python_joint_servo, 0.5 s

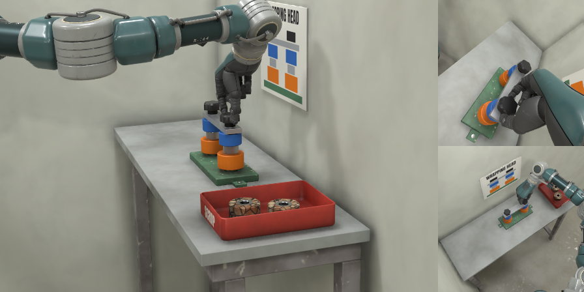R joints 83 71 -77 64 122 -88 -80, 518 -441 133, -1 0 -100, 28 96 0, 17, tips 15 26 125, 15 72 125, 7 44 75, -10 41 66, -21 39 60. Torso joints 640. Base. Camera -349 -1557 455, 58 77 -26, 79 -61 -3
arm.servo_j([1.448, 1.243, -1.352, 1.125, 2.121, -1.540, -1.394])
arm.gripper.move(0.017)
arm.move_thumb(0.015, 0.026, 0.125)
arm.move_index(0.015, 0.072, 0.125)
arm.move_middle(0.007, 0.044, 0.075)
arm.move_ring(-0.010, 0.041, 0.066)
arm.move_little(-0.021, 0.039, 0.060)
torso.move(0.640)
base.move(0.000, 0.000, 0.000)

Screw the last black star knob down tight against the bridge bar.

arm.servo_j([1.409, 1.404, -1.345, 1.401, 2.006, -1.195, -0.871])
arm.gripper.move(0.001)
arm.move_thumb(0.020, 0.066, 0.105)
arm.move_index(0.022, 0.031, 0.107)
arm.move_middle(0.007, 0.044, 0.069)
arm.move_ring(-0.010, 0.041, 0.061)
arm.move_little(-0.020, 0.039, 0.054)
